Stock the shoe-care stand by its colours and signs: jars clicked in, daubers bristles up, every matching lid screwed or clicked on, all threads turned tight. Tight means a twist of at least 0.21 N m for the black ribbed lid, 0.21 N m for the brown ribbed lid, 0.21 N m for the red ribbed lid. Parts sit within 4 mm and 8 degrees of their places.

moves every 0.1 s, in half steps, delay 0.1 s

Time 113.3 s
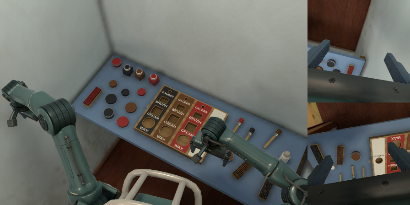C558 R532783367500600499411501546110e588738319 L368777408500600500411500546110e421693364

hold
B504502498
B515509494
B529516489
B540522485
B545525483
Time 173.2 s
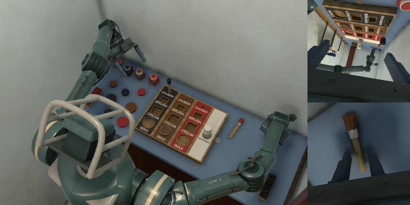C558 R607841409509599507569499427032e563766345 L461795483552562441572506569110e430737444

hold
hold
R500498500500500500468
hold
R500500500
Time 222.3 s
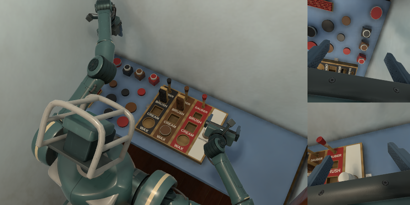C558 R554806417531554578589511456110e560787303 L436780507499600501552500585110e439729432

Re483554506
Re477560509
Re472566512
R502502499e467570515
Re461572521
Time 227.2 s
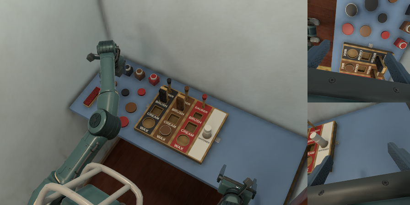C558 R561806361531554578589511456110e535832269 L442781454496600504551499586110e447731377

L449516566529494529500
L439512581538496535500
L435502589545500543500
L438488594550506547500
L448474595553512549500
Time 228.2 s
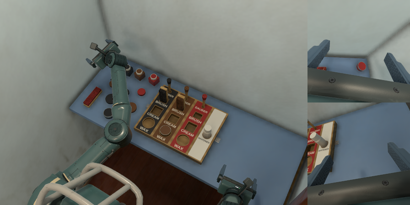C558 R561806361532555578589511456110e535832269 L422772498449538577576480561110e454759381

L554468535527532533500
L552480524520526525500
L542486514516520518500
L526494508509512511500
L509498504
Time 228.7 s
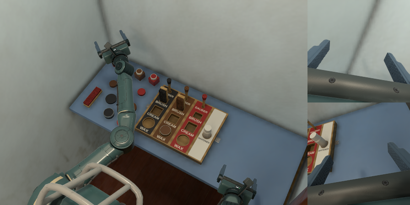C558 R561806361531555578589511456110e535832269 L435766505464509593593490537110e455767380

hold
L497500499500500500500
hold
hold
L501500502500502500500
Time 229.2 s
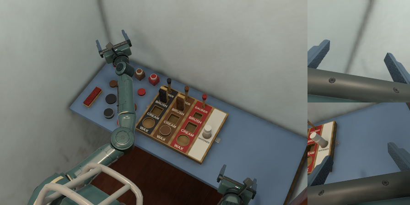C558 R561806361532554578589511456110e535832269 L436766505465508593593491536110e455767380

L504496507501506502500
L507492515504510502500
L510488520508514502500
L516486526512520504500
L521484527513526506500
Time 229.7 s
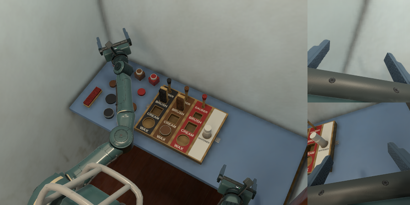C558 R561806361531554578589511456110e535832269 L438764509474503596596491527110e453767382

L527480528514530508500
L530476526516534507500
L532478522518538506500e478490521
L537476515520542506500e474500523
L541478506520544506500e474500523
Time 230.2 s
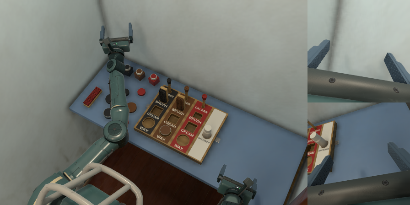C558 R561806361531554578589511456110e535832269 L444758515501489599600495498110e448765386

L540474497519546505500e472496524
L538476486521548504500e470494523
Re500498500 L533476477521546504500e469492521
L530478468521546504500e468492520
L525480461520544502500e471498518
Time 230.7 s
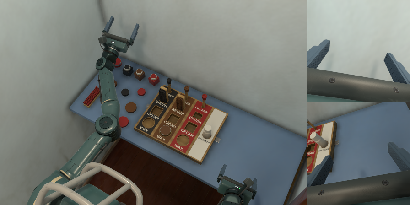C558 R561806361532554578589511456110e535832269 L456751513546470583588505453110e439764393

L519482458520540502500e471496518
L512484455517538501500e473494514
L508488455516534500500e475494513
L507490461514528501500
L501492467512524500500
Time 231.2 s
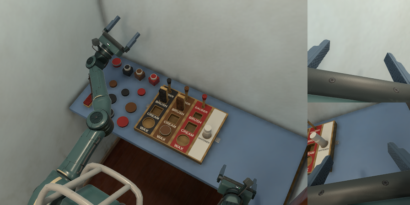C558 R561806361531555578589511456110e535832269 L459747502570459558568515428110e433763396

L501496474507518500500
L500498484504510500500
L501498490503506501500
hold
hold
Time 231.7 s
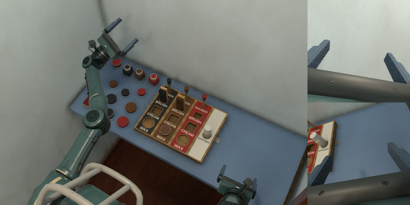C558 R561806361531554578589511456110e535832269 L460745496578456545557520420110e430763398

hold
hold
Le503516501
Re499500498 Le502532499
L501500502e499538498
Le496536498
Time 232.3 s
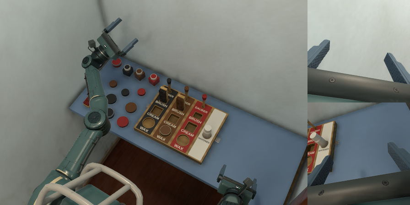C558 R561806361532554578589511456110e535832269 L460745496578456545557520420110e430769398

Le493536500
Le492534498
Le488536500
Le486536499
Le482532501
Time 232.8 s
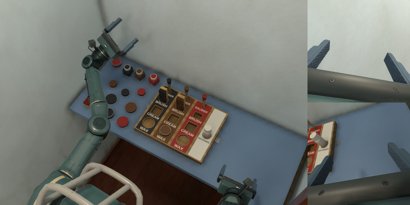C558 R561806361531555578589511456110e535832269 L459745496578456545557520420110e428778398

Le479530501
L499500498e479530501
L502500499e478526502
Le473524502
Le470522504
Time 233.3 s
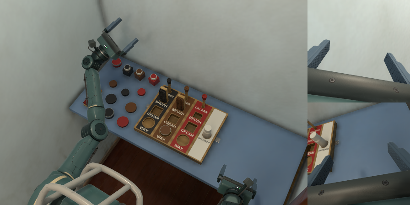C558 R561806361531554578589511456110e535832269 L460745496578456545557520420110e421786399

Le468522501
Le471516502
hold
hold
L512500481505504509500
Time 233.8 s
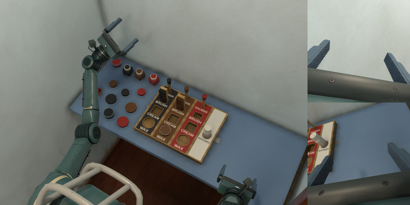C558 R561806361532554578589511456110e535832269 L459745496578456545557519420110e416789399

L524502459509508515500
L536502440512512520500
L543502429514516527500
L546504423516518530500
L547504420518518529500
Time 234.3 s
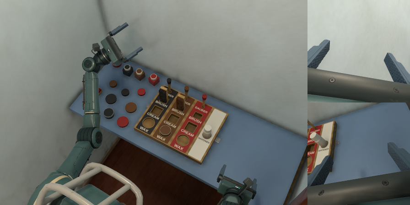C558 R561806361531555578589511456110e535832269 L468746482589467532544537418110e416796396

L547504420518520526500
L547504420518522526500
L545504421518522526500e494502501
L544504422519522524500
L542504423519524524500
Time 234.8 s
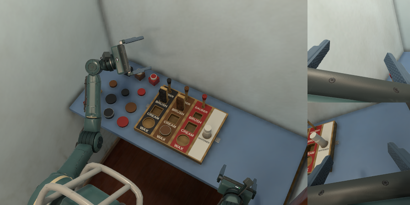C558 R561806361531555578589511456110e535832269 L481747460599488510515559421110e416798395

L543504420519524524500
L543504420519524524500
L541504421520526521500
L541504421519528519500
L541504421517528520500
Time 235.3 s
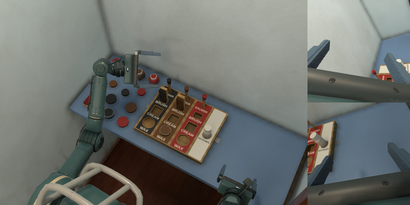C558 R561806361532554578589511456110e535832269 L493748438599509486484573434110e419795396

L539502422519528519500
L539502422518528517500
L539504422518528517500
L534506425518528517500
L516514438518528517500
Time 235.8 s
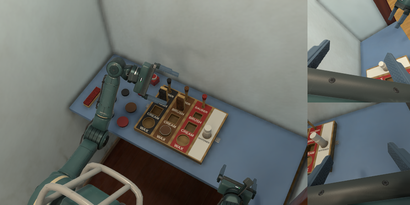C558 R561806361532554578589511456110e535832269 L504749416588530464455578456110e427788396

L493528458519526519500
L461546482520524521500e465490516
L434560503523520523500e426492529
L417568518523518523500e409488532
L412570521522520524500e405486525
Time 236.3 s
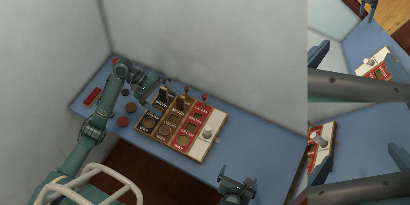C558 R561806361531554578589511456110e535832269 L497758408573552455435574480110e420785399

L414570520522520524500e405482518
L414568520522520524500e410476513
L412568521519520524500e414470508
L413568523519522524500e419468502
L415566522519522524500e429466499
